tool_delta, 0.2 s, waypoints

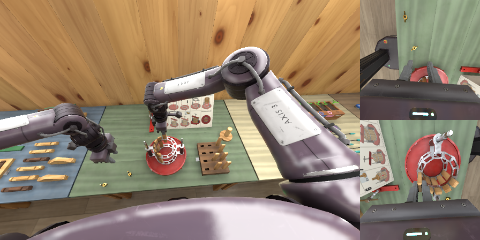R -90 565 362, 0 100 0, 8 0 -100, 9. L -314 554 215, 0 100 1, -7 -1 100, 34. Base. Camera 775, 0 79 62, 100 0 0

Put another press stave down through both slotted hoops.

R500500531500500500491 L500501500500500500500 B500500500
